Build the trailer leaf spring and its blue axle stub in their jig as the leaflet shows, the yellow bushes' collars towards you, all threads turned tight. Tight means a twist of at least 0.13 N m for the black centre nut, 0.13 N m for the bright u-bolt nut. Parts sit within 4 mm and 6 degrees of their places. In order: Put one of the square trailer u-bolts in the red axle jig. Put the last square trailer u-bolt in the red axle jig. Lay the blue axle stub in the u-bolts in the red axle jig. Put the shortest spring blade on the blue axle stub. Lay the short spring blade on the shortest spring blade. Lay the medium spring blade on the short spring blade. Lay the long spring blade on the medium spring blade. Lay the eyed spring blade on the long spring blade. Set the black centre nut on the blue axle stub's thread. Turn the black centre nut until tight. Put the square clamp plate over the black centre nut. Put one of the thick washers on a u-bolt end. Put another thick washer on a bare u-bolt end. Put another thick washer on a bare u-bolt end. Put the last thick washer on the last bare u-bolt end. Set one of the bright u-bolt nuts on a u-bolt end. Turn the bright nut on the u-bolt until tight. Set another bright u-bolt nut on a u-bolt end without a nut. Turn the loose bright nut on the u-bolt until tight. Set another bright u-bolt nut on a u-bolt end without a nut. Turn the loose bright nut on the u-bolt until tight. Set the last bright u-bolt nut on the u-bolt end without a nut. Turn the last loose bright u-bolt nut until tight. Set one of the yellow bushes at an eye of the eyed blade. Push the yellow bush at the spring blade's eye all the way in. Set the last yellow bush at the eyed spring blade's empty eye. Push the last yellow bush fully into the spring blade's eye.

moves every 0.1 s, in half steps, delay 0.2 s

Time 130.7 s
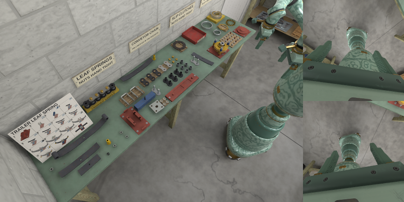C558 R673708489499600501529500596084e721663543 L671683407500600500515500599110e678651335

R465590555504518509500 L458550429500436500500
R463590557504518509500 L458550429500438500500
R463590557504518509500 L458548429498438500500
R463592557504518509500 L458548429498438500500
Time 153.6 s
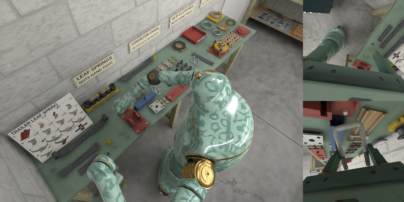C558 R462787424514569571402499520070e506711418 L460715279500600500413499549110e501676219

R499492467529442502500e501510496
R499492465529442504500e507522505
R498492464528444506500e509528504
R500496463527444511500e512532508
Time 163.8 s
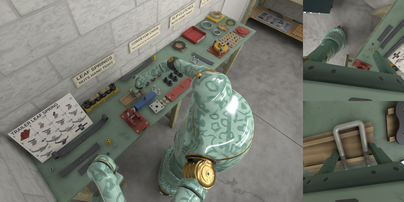C558 R468816463481597517571502570084e538722457 L461715279499600500413499549110e501675219

R500498500500500500460
R500498500500500500490
R500498500500500500490
R500498500500500500490
hold
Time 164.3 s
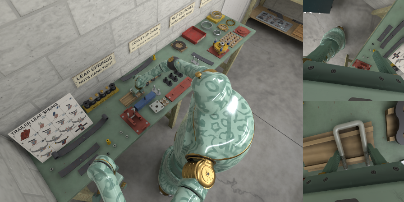C558 R469816463481597517571502570070e538721457 L461715279499600500413499549110e501675219

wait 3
R500480500
R500460500500496498500
R502436498492478491500
R505420495486458484500
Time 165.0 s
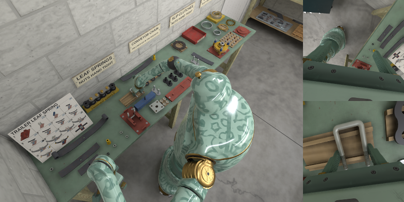C558 R468812463481597517571501571070e539719458 L460715279499600500413499549110e501675219

R505410495483446479500
R505410495484442475500
R505412493488440472500
R507414492492440471500
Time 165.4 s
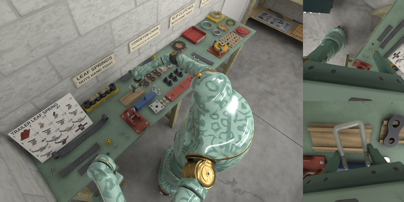C558 R470795462491600502542502591070e541711462 L461715279499600500413499549110e501675219

R507420486494440471500
R510428481498442470500
R511436473502442469500e459468478
R511444467504440469500e458470474
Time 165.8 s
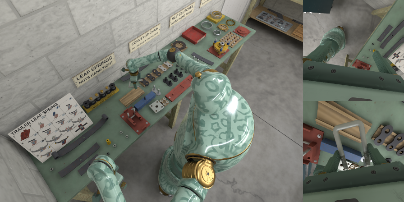C558 R471779459511599499501501600070e535705460 L461715279499600500413499549110e501675219

R509454457506440470500e459476472
R510462449508442472500
R510472441513442473500
R509478435515440474500
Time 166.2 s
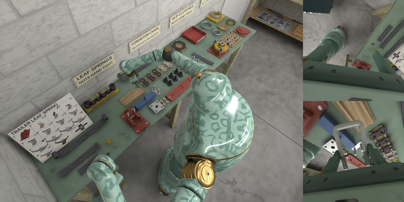C558 R474770450529595512460501592070e527700455 L461715279500600500413499549110e501676219

R507486429519440475500
R507492425520442477500
R506494421523442481500
R504494422523442483500
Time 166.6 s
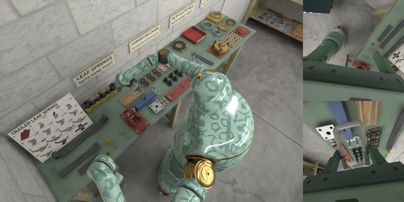C558 R476767436535586539426500567070e518698446 L461715279499600500413499549110e501676219

R501494420526442486500
R501494420526442488500
R500496422527442492500
R497500427527444494500
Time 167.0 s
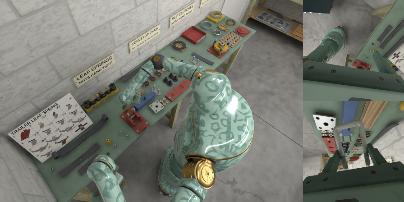C558 R477766420520572566405500530070e509696432 L461715279499600500413499549110e501676219

R496510433528444498500
R495518440529444500500e480526433
R493526448528442504500
R490534455526442507500
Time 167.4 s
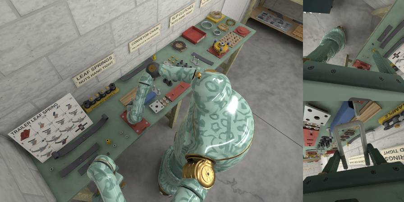C558 R476768406491556582401500489070e503699417 L461715279499600500413499549110e501676219

R490544463527442511500
R491552469525442513500
R491556477523446513500e518574490
R493556485519454512500
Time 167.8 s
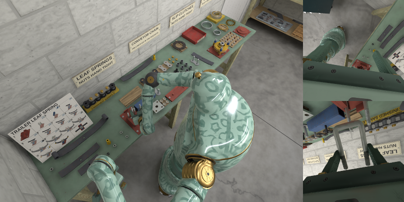C558 R474777399453537580414499449070e503709408 L461715279499600500413499549110e501676219

R497546495512470510500
R500532498505486505500
R500516500
hold
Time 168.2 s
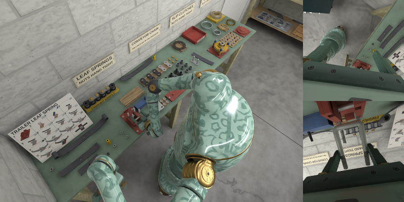C558 R472787397433526569428500431070e507721408 L461715279499600500413499549110e501676219

hold
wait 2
R500500502
R500502502
R500506502
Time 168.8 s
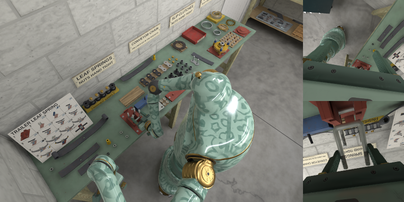C558 R472788397433526569428500431070e507722408 L461715279499600500413499549110e501676219

R500508502
R500510502
R500510502
R500510502
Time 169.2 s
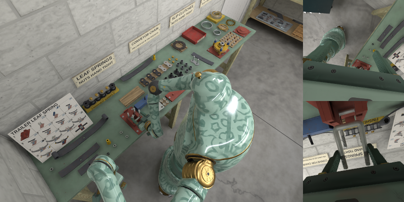C558 R472790397433526570428500431070e508723408 L461715279499600500413499549110e501676219

R500510500500498500500
R500510500
R502510500e507514505
R500510500e510518508
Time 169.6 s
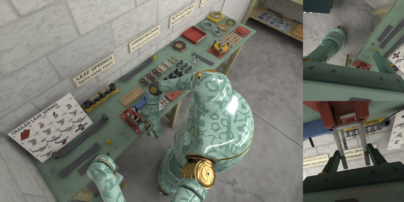C558 R472792397433526569428500430070e509725407 L461715279499600500413499549110e501676219

R500508500e510518508
R502508502e510516508
R502510500e511516506
R500510500e511516506
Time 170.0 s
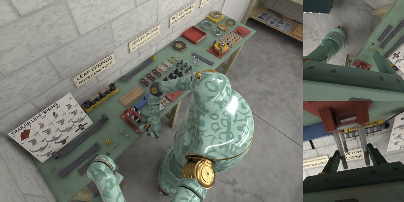C558 R472794397433526569428500430070e511728409 L461715279499600500413499549110e501676219

R500510500e509516504
R500510502e509516504
R502510500e511516504
R502510500e511514504
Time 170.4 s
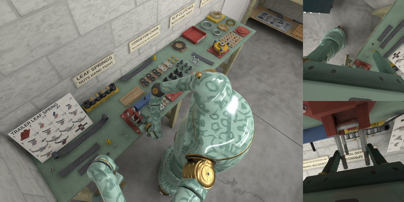C558 R472797397432526569429500430070e513732410 L461715279499600500413499549110e501676219

R502510500e511514502
R500510500e509514502
R500508500e509514502
R502510500e511514502
